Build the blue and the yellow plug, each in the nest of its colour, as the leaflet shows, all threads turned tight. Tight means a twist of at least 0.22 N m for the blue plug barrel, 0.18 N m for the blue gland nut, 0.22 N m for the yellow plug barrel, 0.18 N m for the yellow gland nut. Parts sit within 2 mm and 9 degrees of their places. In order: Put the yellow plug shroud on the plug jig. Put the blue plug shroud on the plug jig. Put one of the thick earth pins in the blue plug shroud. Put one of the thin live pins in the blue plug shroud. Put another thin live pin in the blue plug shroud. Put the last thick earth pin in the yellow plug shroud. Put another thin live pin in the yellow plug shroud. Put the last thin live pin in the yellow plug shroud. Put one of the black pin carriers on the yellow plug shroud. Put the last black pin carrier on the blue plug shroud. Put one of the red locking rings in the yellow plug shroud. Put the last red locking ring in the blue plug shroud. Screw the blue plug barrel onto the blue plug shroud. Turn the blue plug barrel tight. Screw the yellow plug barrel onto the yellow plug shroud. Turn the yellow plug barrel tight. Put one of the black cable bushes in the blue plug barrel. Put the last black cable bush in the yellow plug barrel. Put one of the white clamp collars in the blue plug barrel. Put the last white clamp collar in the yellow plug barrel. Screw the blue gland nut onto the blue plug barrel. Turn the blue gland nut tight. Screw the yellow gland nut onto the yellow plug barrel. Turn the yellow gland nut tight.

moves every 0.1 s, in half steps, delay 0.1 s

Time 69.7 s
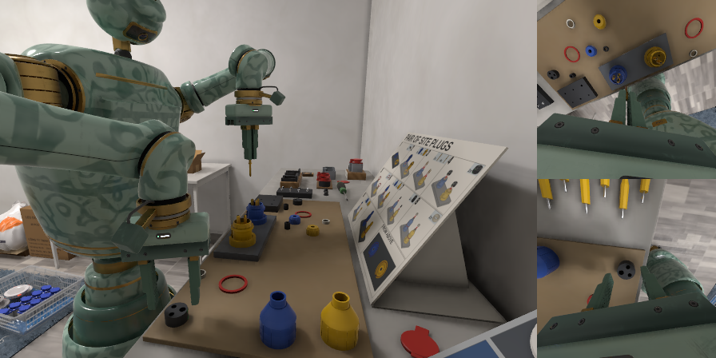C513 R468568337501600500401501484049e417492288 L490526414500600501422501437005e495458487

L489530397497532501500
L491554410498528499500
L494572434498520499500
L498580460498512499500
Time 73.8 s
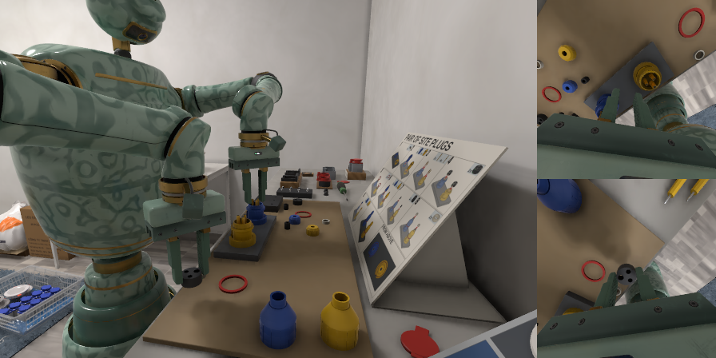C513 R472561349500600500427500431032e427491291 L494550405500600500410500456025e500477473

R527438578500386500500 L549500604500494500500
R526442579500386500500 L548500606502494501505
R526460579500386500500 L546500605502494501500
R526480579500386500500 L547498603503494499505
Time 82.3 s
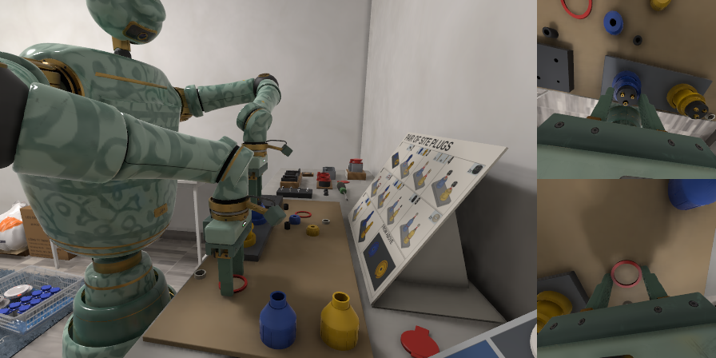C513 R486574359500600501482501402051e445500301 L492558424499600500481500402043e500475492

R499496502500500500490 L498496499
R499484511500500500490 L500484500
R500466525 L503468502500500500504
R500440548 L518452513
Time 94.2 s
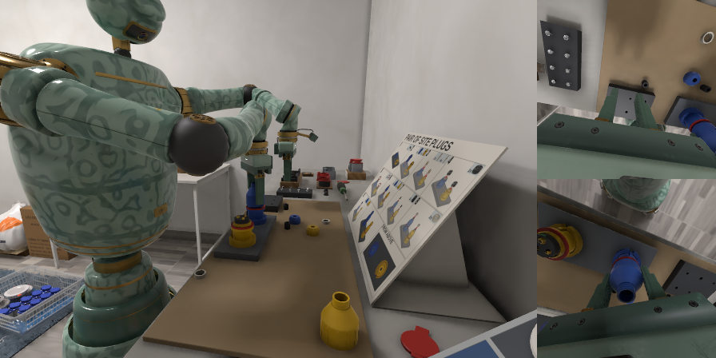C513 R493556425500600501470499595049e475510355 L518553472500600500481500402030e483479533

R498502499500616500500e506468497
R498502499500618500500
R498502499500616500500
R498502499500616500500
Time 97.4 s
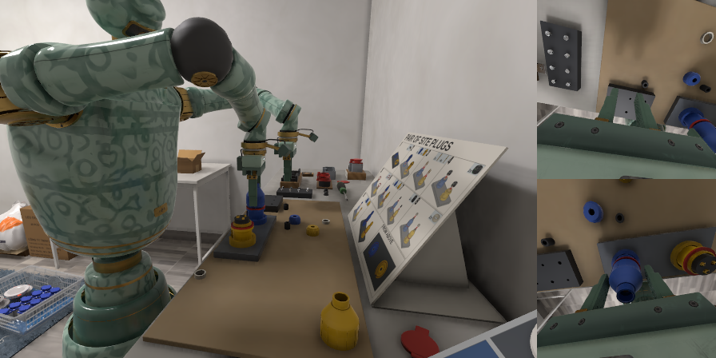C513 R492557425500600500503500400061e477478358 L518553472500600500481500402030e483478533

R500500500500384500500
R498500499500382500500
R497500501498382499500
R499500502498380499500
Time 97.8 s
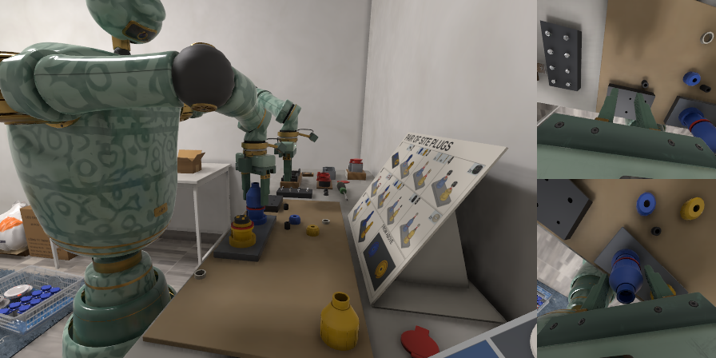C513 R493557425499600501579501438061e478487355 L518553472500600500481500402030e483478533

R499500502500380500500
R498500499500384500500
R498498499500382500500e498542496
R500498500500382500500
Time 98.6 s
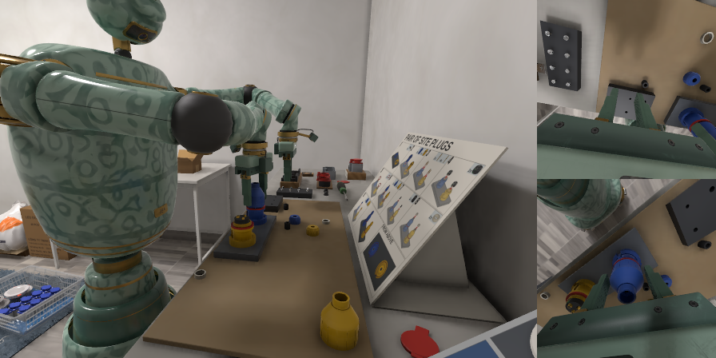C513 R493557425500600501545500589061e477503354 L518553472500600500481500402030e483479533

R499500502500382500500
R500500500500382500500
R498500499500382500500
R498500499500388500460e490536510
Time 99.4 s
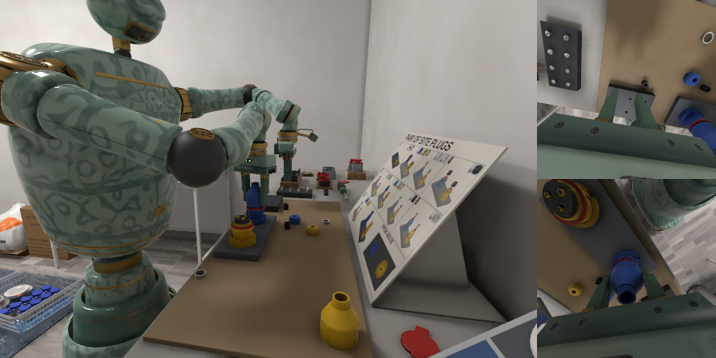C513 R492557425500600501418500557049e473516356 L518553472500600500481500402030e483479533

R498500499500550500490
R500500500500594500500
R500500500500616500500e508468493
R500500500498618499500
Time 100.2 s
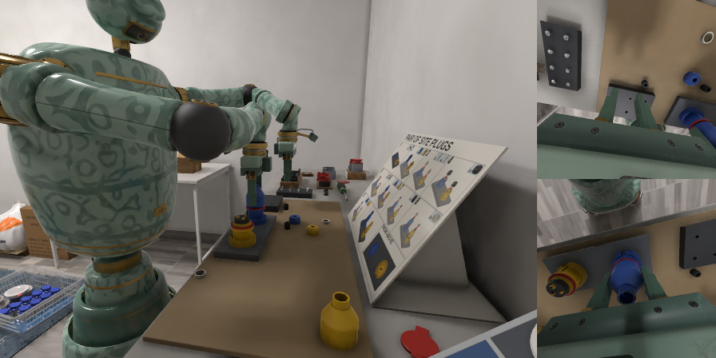C513 R492557425500600501528500596049e476505354 L518553472500600500481500402030e483478533

R501500498498618499500
R499500497498618499500
R499500497500618500500
R499500497500618500500e502466504
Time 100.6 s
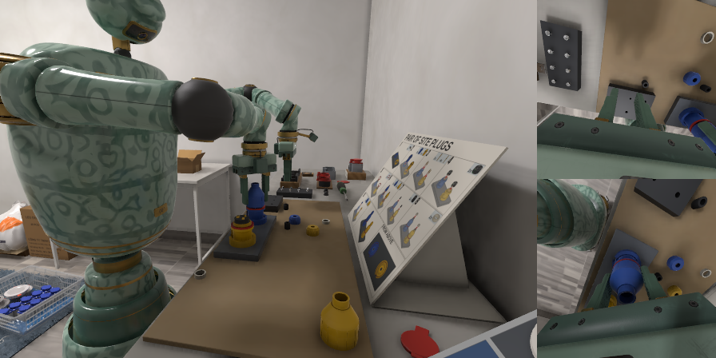C513 R492557426500600501592500539049e478497354 L518553472500600500481500402030e483479533

R498500499498618499500
R498500499498618499500
R499500497500618500500
R499500497500618500500
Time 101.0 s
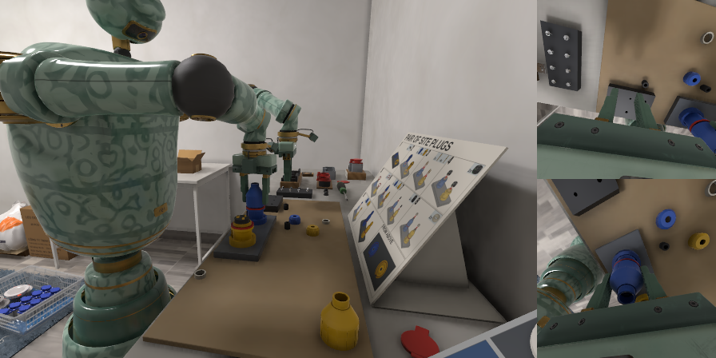C513 R493557426500600501588500453049e478489355 L518553472500600500481500402030e483478533

R498498499497618501500
R498498499497618501500
R497498498500618500500e498464512
R497498498500616500500
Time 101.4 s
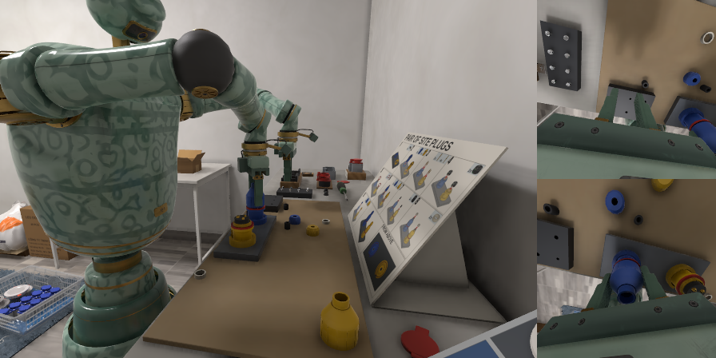C513 R493557425500600500519500402049e478480357 L518553472500600500481500402030e483478533

R498498499500618500500
R498498499498612499500
R498498499498570499500
R498498499500526500500
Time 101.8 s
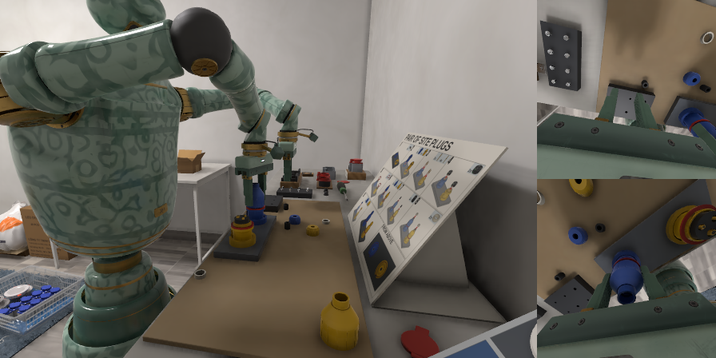C513 R493557425500600500438500421049e477472361 L518553472500600500481500402030e483479533

hold
hold
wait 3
R497496501
hold
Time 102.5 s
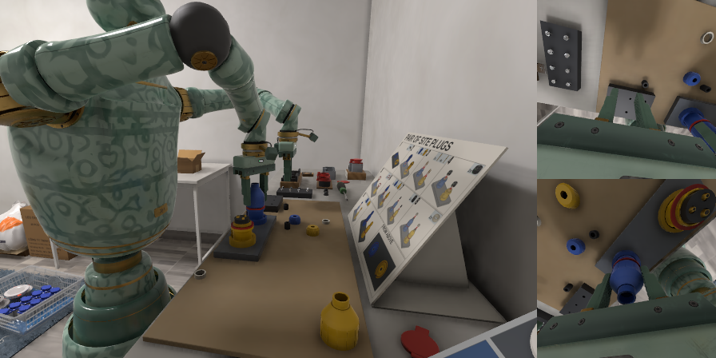C513 R493557425500600501430500429049e476471361 L518553472500600500481500402030e483479533

hold
R498498499
hold
R498498499500500500512
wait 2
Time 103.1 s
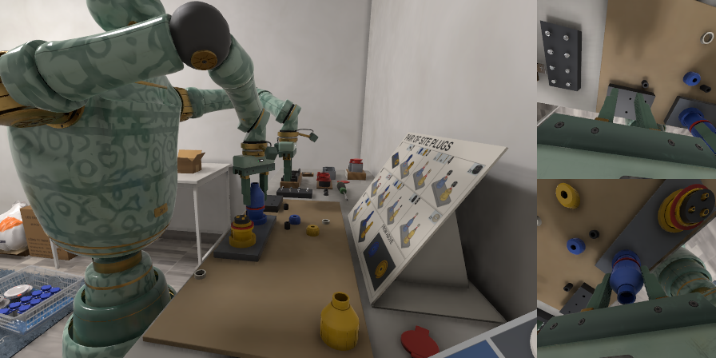C513 R492557425500600501430501429050e476471361 L518553472500600500481500402030e483479533

hold
R498500499500474500500
R498500499499426502500
R498498499499394502500
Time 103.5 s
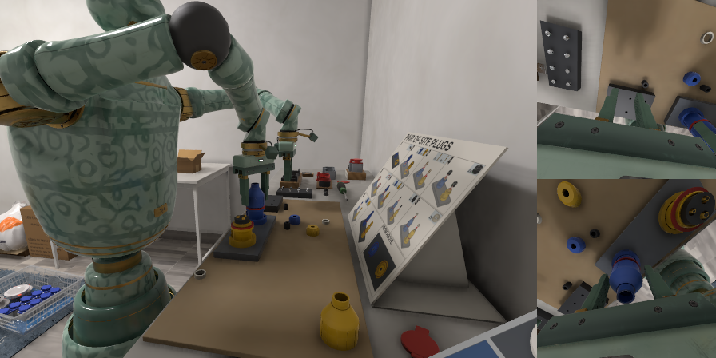C513 R492557425500600501435500424061e476471361 L518553472500600500481500402030e483479533

R500500500500384500500
R499500502500380500500
R498500499500380500500
R498500499500382500500
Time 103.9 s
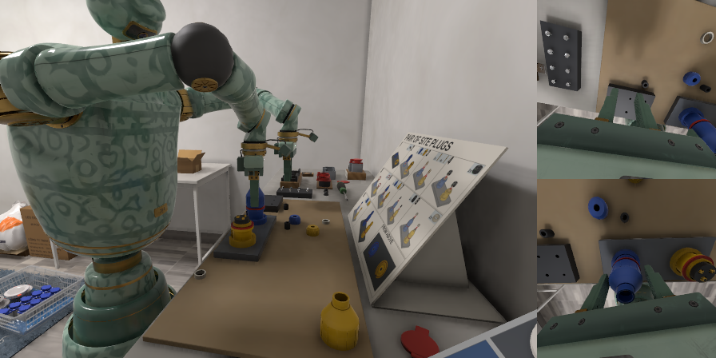C513 R492557425500600500514500401061e478480357 L518553472500600500481500402030e483479533

R498500499500382500500
R500500500498382499500
R499500502498382499500
R497500501500382500500e499544495
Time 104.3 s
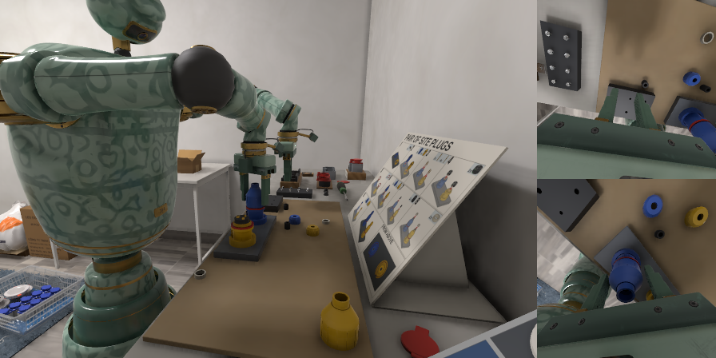C513 R492557425500600500585500447061e478488355 L518553472500600500481500402030e483479533

R498500499500384500500
R500500500500382500500
R500500500500382500500
R497500501500380500500
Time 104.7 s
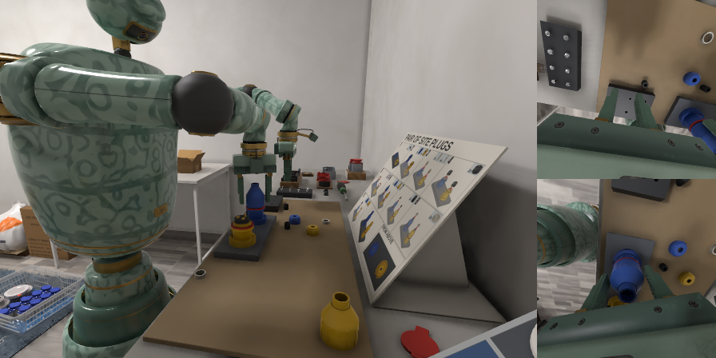C513 R492557425500600501595500532061e478497354 L518553472500600500481500402030e483479533

R498498499498380499500e494540503
R500498500498382499500
R499500502500382500500
R499500502500382500500
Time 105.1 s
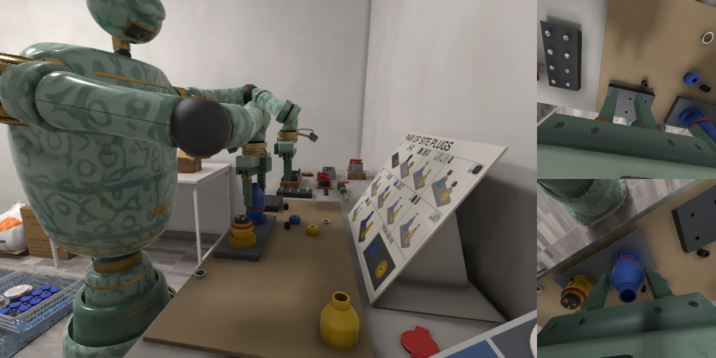C513 R492557425500600500534500594061e476505354 L518553472500600500481500402030e483478533

R500500500500382500500e492538507
R498500499500382500500
R498500499500382500500
R499498502500408500460e492528509
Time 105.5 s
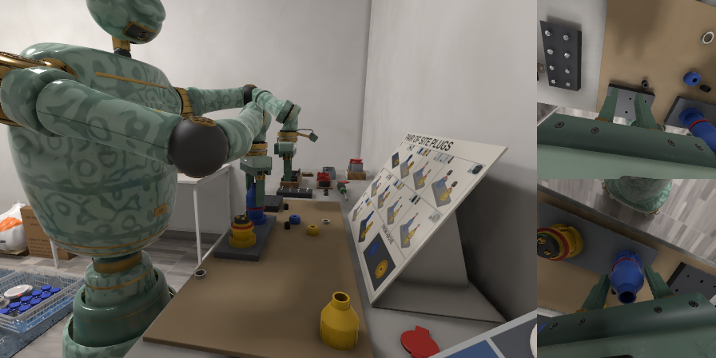C513 R492557425500600501449499586061e474513355 L518553472500600500481500402030e483479533

R499500502498454499460
R498500499498488499460
R498498499500500500490
R498500499500528500490
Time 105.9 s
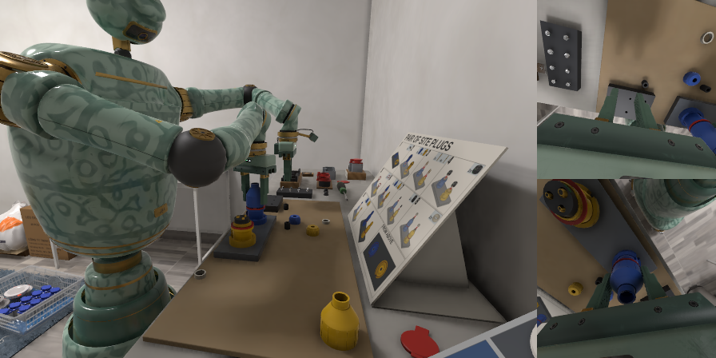C513 R492557425500600500418500557049e473516357 L518553472500600500481500402030e483479533

R500500500500576500490
R500500500500608500500e509470492
R500500500500616500500
R498500499500618500500
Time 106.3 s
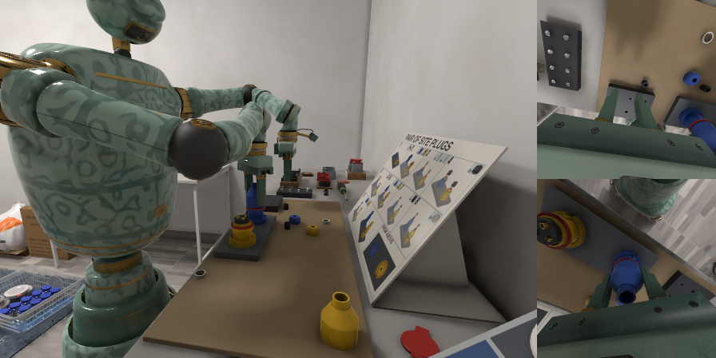C513 R492557425500600500453499588049e475512355 L518553472500600500481500402030e483479533

R498500499498618499500e507466495
R498500499498618499500
R498500499500618500500
R499500497500618500500
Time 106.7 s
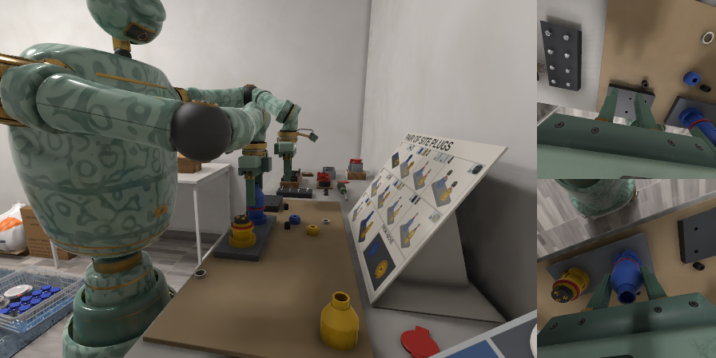C513 R492557425500600500539500592049e477505354 L518553472500600500481500402030e483479533

R499500497498618499500
R499500497498620499500e503466502
R499500497498618499500
R499500497499618502500
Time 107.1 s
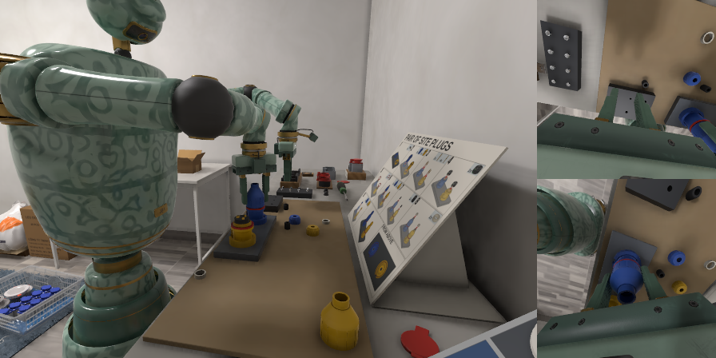C513 R492557426500600501596499528049e478497354 L518553472500600500481500402030e483479533

R499500497499620502500
R498500496497618501500
R497500498498618499500
R497500498498618499500
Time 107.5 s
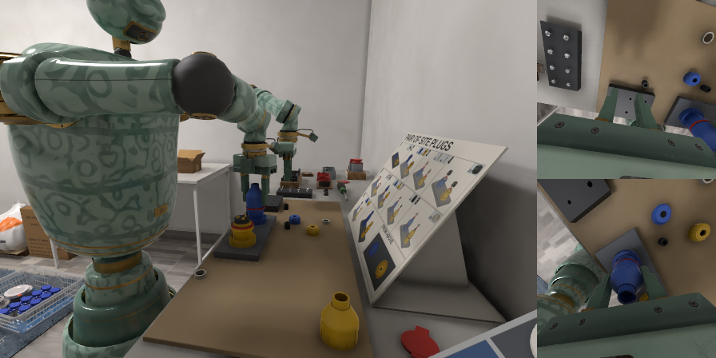C513 R493557426500600501582501443049e478488355 L518553472500600500481500402030e483479533

R497500498499618502500
R497500498499616502500
R497500498499618502500e497464514
R497500498500618500500
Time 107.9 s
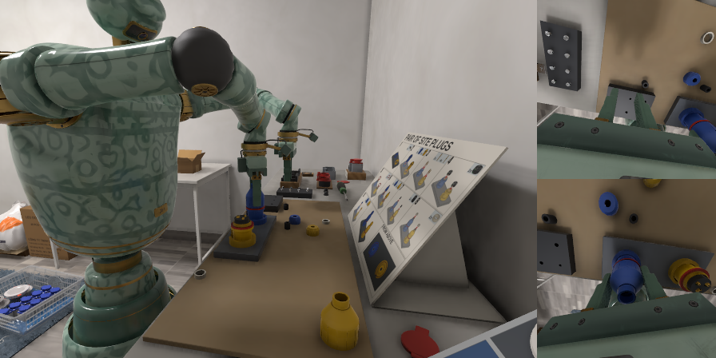C513 R493557425500600501508501400049e478479357 L518553472500600500481500402030e483479533

R497500498498618499500
R496498500497590501500
R497498501499544502500
R498498499500512500500
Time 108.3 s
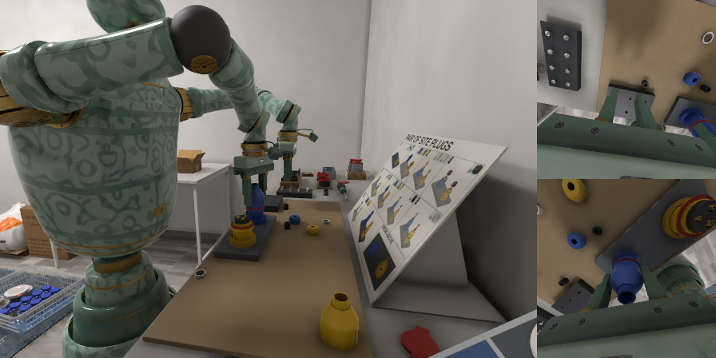C513 R493557425500600500433501425049e476471361 L518553472500600500481500402030e483479533

hold
hold
R498498499499498502512
hold
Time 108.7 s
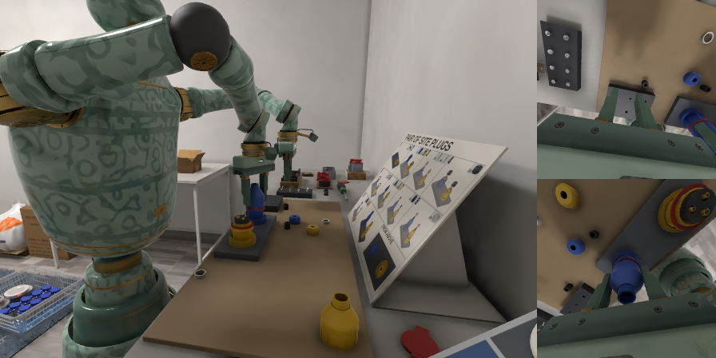C513 R492557425500600501429501429049e476471361 L518553472500600500481500402030e483479533

hold
hold
R497500501498474499500
R497500501500428500500
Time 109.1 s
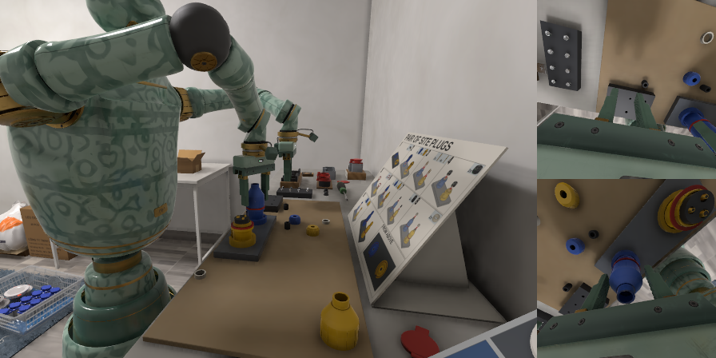C513 R492557425500600500430500429061e476471361 L518553472500600500481500402030e483478533

R500500500500394500500
R501500498500384500500
R500500500500382500500
R497500501500382500500
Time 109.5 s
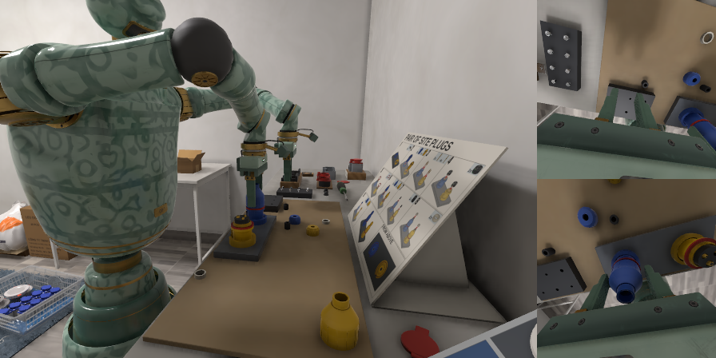C513 R492557425500600500491500400061e477478358 L518553472500600500481500402030e483479533

R497500501500382500500
R498500499500380500500
R500498500498382499500
R500500500498384499500e500542496
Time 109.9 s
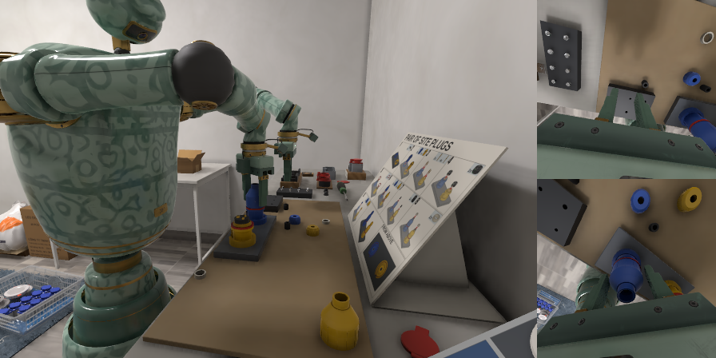C513 R492557425500600501572501430061e478487355 L518553472500600500481500402030e483479533

R497500501500384500500
R498500499500384500500
R500500500498382499500
R498500499498382499500
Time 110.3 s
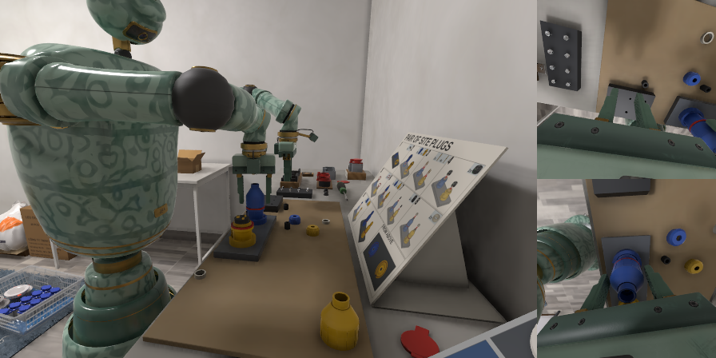C513 R492557425500600501599500511061e478495354 L518553472500600500481500402030e483479533

R497500501499382502500e495540501
R500500500499382502500
R500500500500382500500
R499498502500382500500
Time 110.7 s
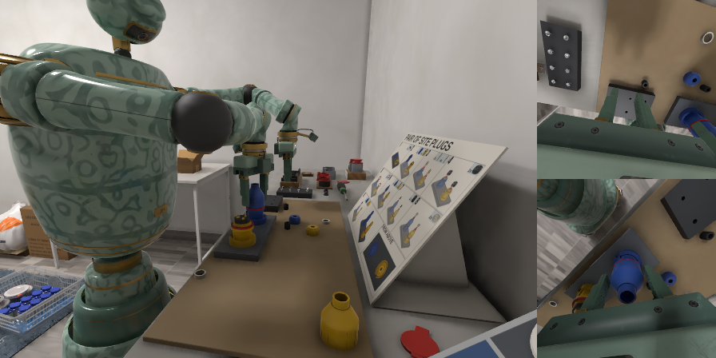C513 R492557425499600500555500584061e477503354 L518553472500600500481500402030e483479533

R498498499500382500500e491538504
R498500499500382500500
R500500500500382500500
R499500502500382500500
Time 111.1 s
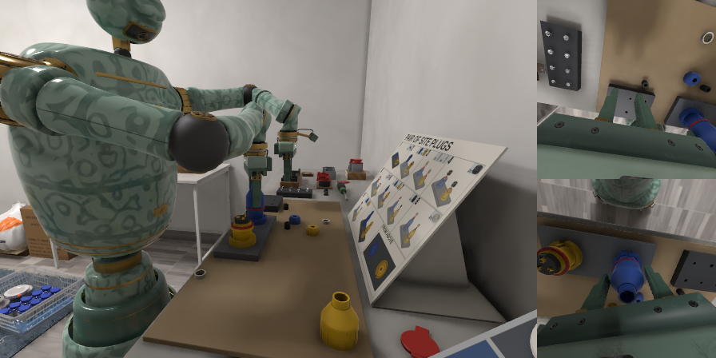C513 R492557425499600500469500595061e475511355 L518553472500600500481500402030e483478533

R497500501500408500460e491532508
R497500501500456500460
R500498500500488500460
R500500500500500500490
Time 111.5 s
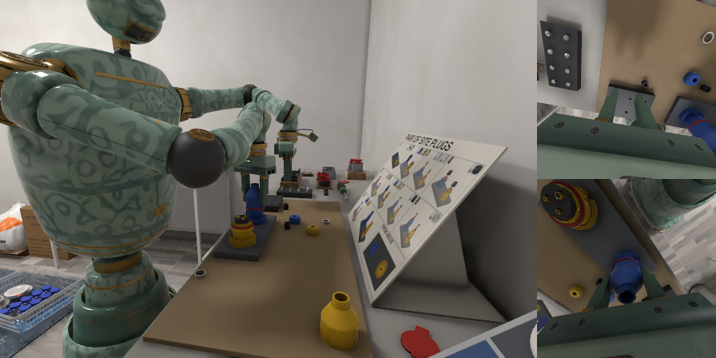C513 R492557425500600500419500559049e473517357 L518553472500600500481500402030e483479533

R498500499501528498490
R498500499501572498490
R500500500500604500500
R500500500500614500500e510466494
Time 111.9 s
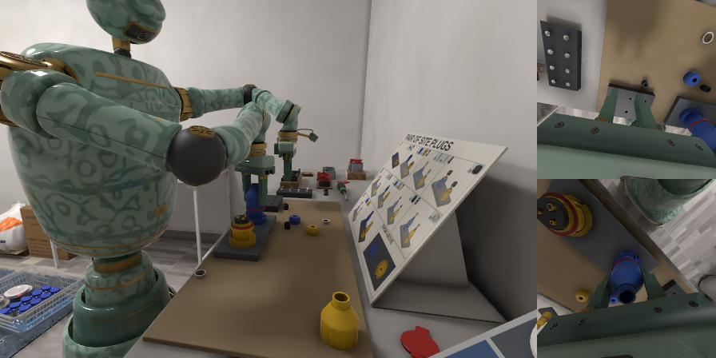C513 R492557425500600501435500576049e474515356 L518553472500600500481500402030e483479533

R500500500500616500500
R498500499500614500500
R498500499498614499500
R498500499498616499500e505468499
